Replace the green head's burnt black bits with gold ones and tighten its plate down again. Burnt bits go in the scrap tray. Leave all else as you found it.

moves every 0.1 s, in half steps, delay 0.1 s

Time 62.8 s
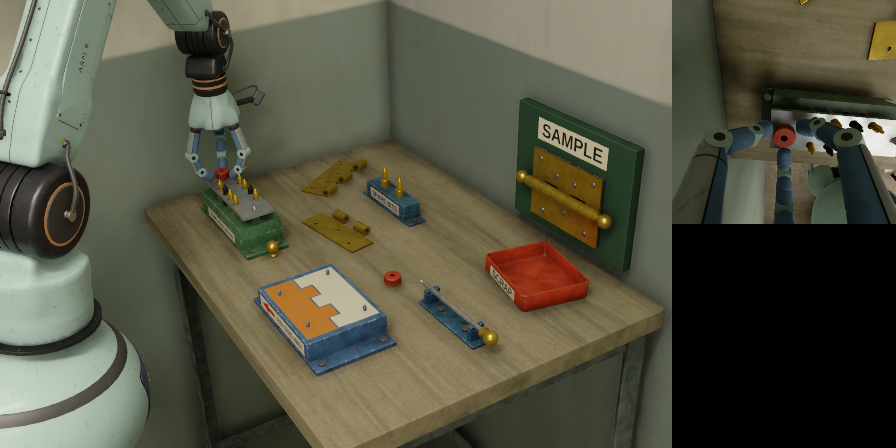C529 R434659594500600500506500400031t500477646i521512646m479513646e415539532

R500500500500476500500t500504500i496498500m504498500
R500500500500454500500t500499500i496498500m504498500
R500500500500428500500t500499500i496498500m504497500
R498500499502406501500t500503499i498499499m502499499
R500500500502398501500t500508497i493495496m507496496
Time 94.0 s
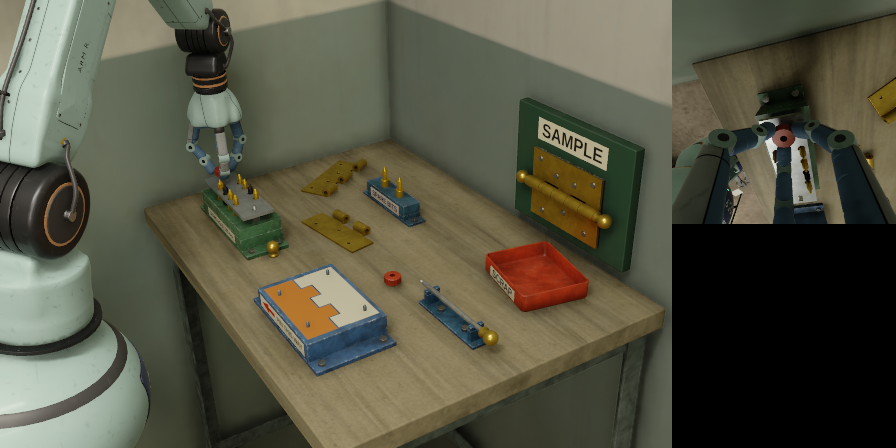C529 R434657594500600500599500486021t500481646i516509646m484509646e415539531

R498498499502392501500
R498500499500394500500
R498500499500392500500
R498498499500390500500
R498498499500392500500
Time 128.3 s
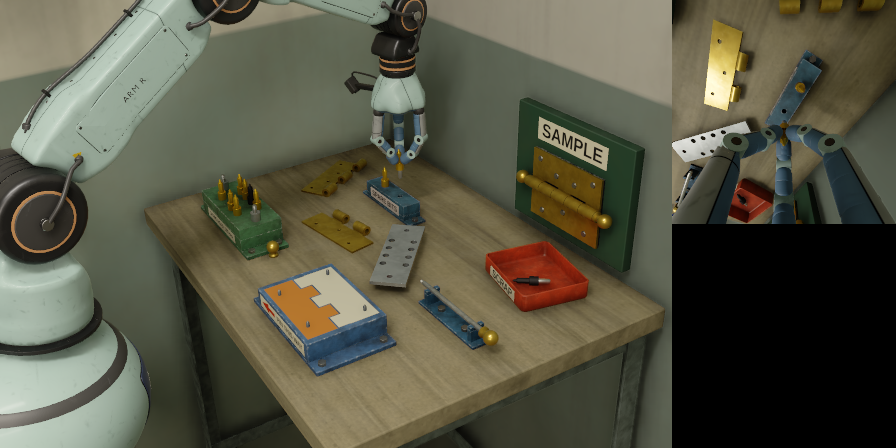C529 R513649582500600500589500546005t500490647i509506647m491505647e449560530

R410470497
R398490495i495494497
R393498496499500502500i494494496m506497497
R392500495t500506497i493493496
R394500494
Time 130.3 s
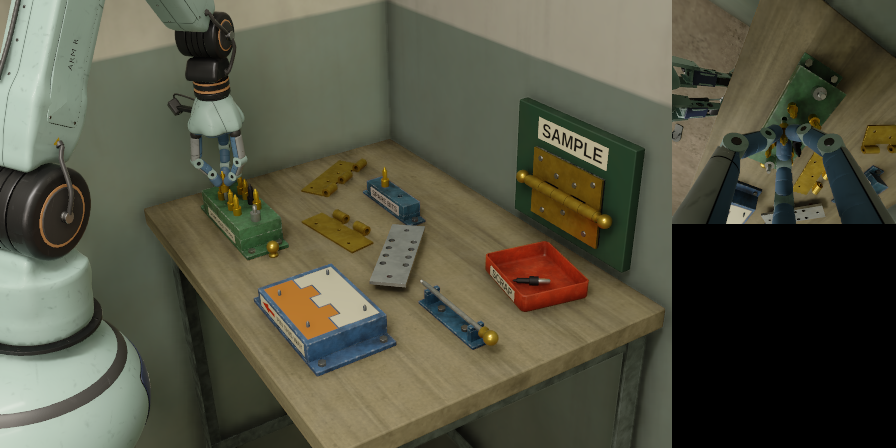C529 R436655579500600500589500546005t500489647i509505648m492505646e415533520

hold
R500502500
R498504504
R498506504
R499508502
R500510500
R500510500
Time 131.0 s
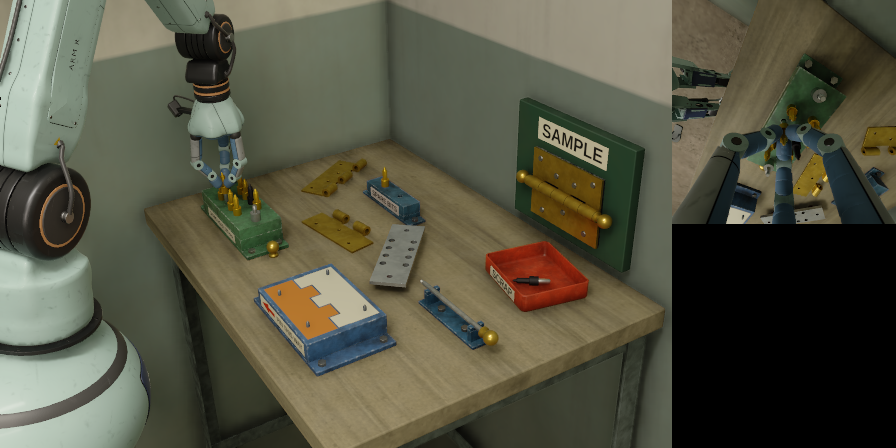C529 R436656579500600500589500546005t500489647i509505648m492505646e415533521

R500510500
R501510498
R501510498
R501508498
R501508498
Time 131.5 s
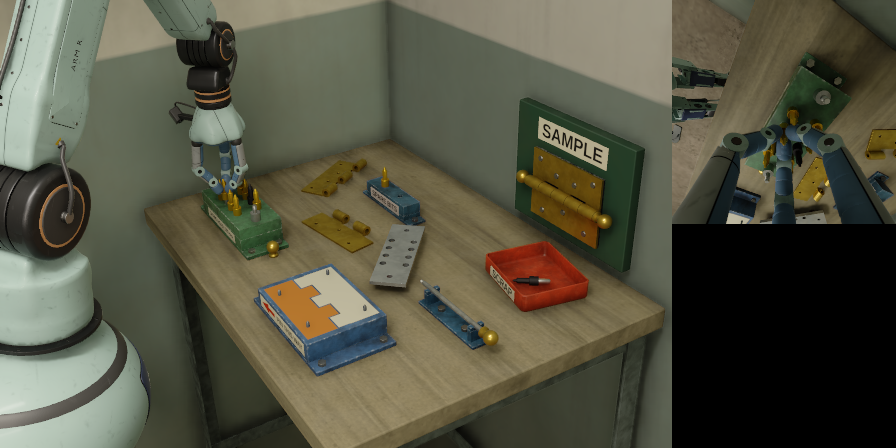C529 R436659579499600500589501546005t500489647i509505648m492505646e416534523

R502508501
R502508501m503498498
hold
hold
hold
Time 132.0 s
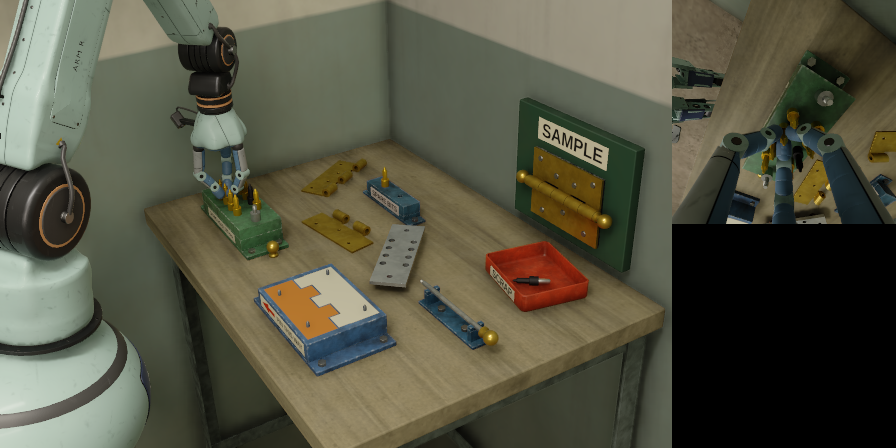C529 R437661579499600500589500546005t500489647i509505648m491505647e416535524

Rt500503499i497497499m502499499
Rt500499500i499500500m501500500
Rt500498500i502501500m498501500
Rt500496500i504502499m496502500
Rt500496500m496502500
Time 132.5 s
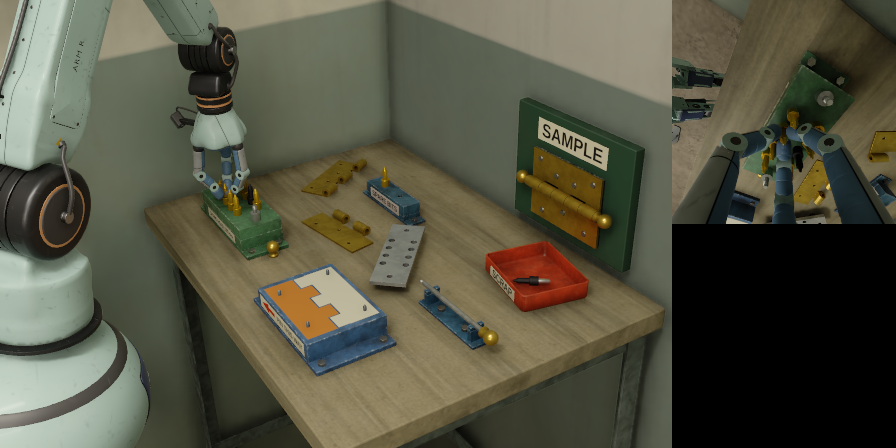C529 R437661579500600500589500546007t500488648i510506648m491505647e416535524

Ri503502500m498501500
Rt500499499i501501500
Rt500501499i500500499
R500488500
R500470500
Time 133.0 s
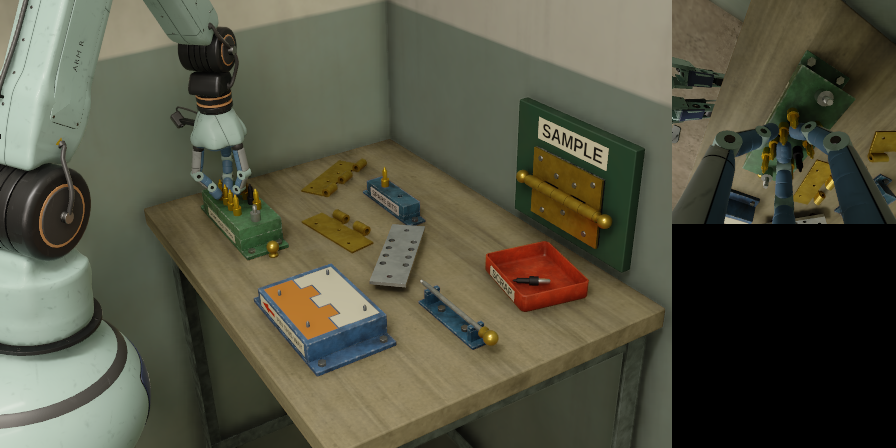C529 R437661579499600500589500546014t500485647i513508647m488507647e416535524

R512460497
R537460496
R551474496
R549492495
R531504495
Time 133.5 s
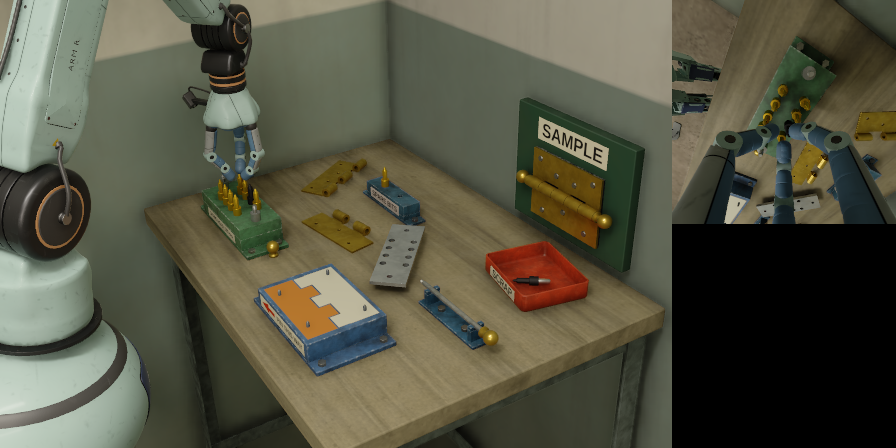C529 R445652578499600500589500546014t500485647i513508646m488507647e416533519

R513502500
hold
hold
hold
hold
R501512498
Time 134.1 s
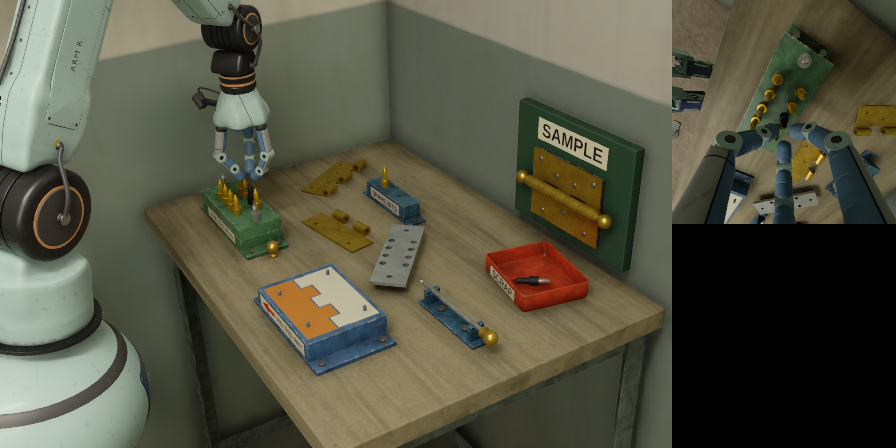C529 R447652578500600500589500546014t500485647i513508646m488507647e418534519

R501522498
R500526500
R500526500
R500526500
R500522500
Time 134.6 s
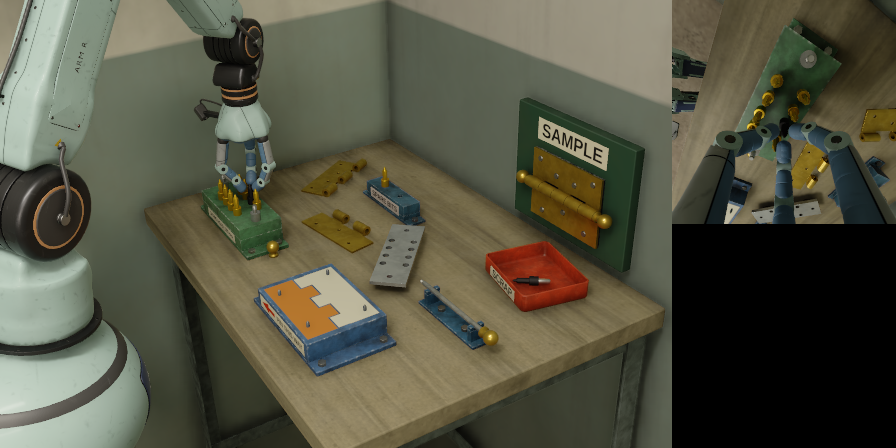C529 R448658578499600500589501546014t500485647i513508646m488507647e419535522

R500512500
hold
R500500500
hold
Rt500505500i496497500m504497500
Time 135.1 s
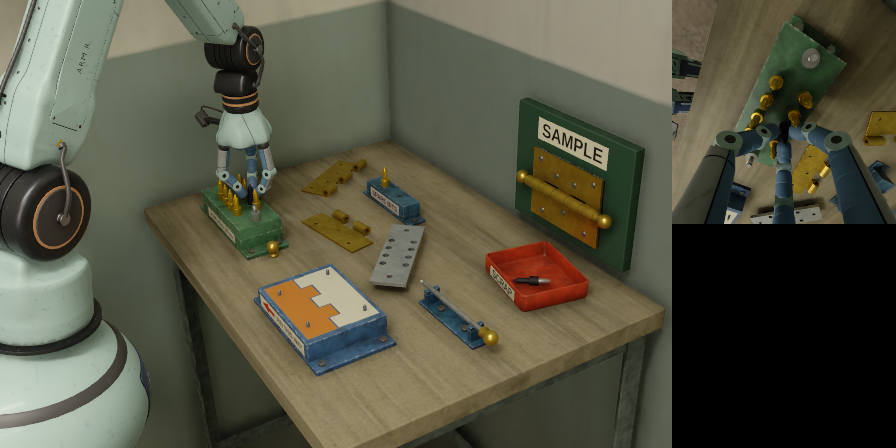C529 R448661578500600500589500546014t500485647i513508646m488507647e420537524

hold
Rt500505500i496497500m505497500
Rt500501500m505497500
Rt500503498i497498498m504498498
Rt500506496i492496495m507496495
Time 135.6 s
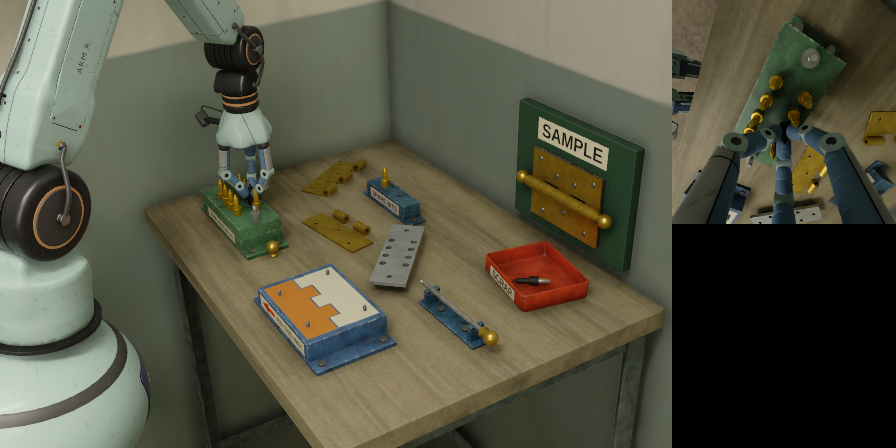C529 R448660578500600500589500546006t500489647i511506647m491505648e420537524

Rt500506497i493497496m505497496
Rt500504498i495497497m504498497
hold
hold
R500488500m505497497
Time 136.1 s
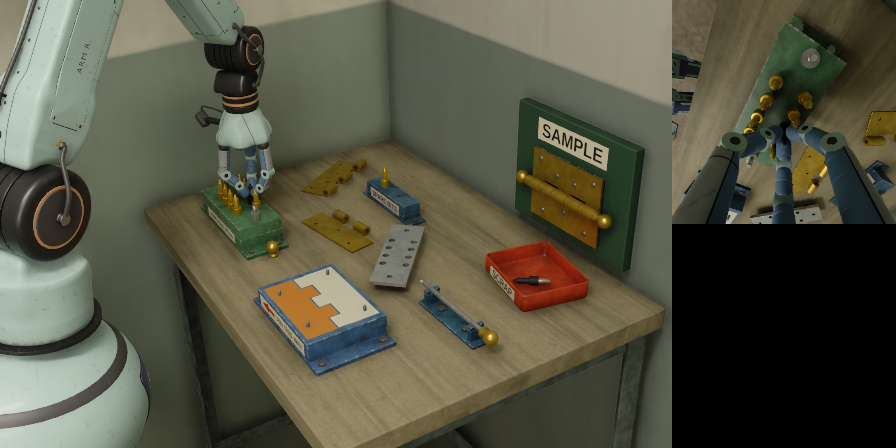C529 R448661578500600500589500546005t500490646i510506646m491505646e420537524

R500474500
R500466500
R500458500t500504498i494497497
R500440500
R505430498i494496497
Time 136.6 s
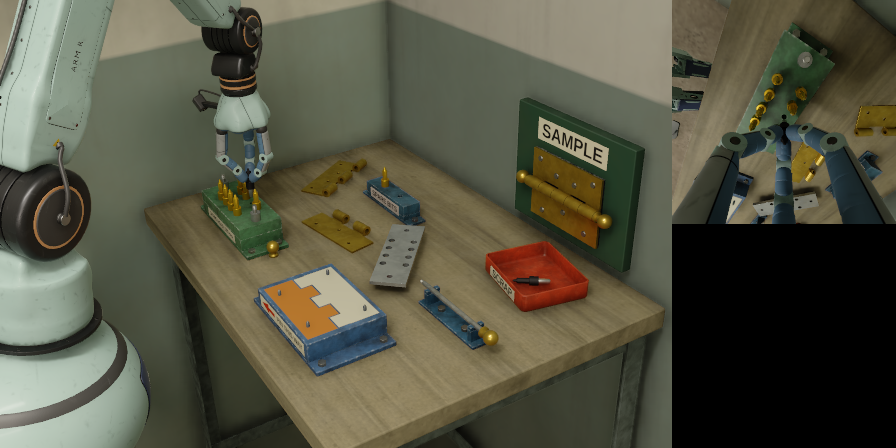C529 R448652578500600500589500546005t500490646i510506646m491505646e418534520

R533444482500502496500m506497497
R564466464503506490500t500505498
R582488455503506488500
R588500451503506488500i493496497
R590504450503506488500i493496496
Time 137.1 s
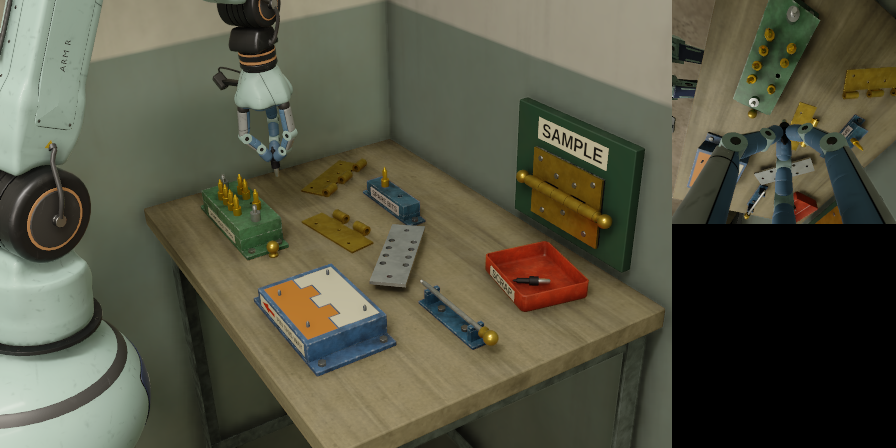C529 R462641570506600502590493543005t500490646i510506646m492505646e416530511

R591506448504506487500
R591506448504506487500
R590504450504506487500
R593504449504508487500
R593506449502508486500
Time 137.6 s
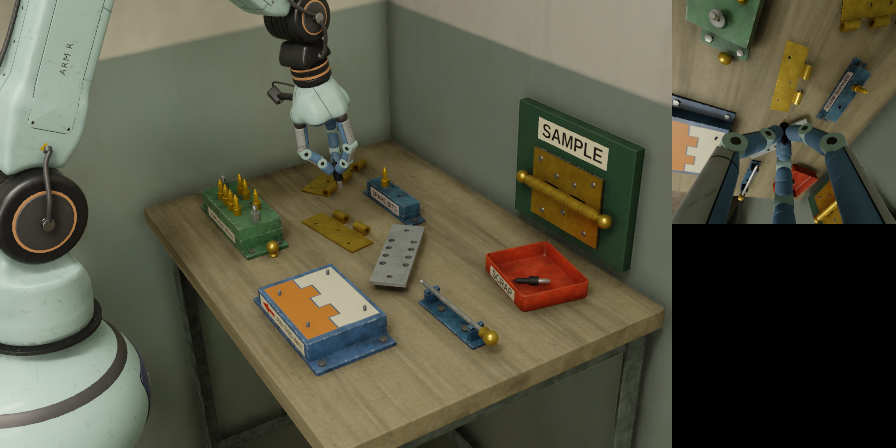C529 R488642556518598506591481537005t500490646i510506646m492505646e422531507

R590506450502506486500
R590506450504506487500
R593504449504506487500
R593504449504506487500
R591506448505506485500
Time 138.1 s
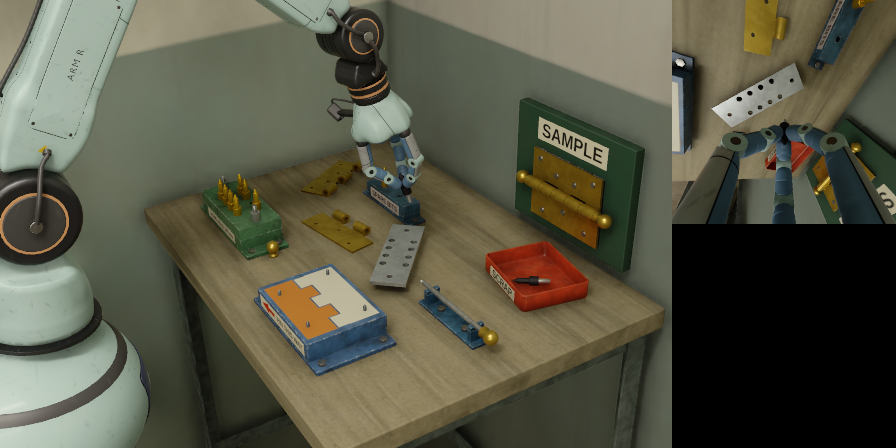C529 R514643542529595508590470530005t500490646i510506646m492505646e431534505

R590506450504508487500
R590504450504508487500
R591506448502506486500
R590508450502506486500
R589514454504506487500
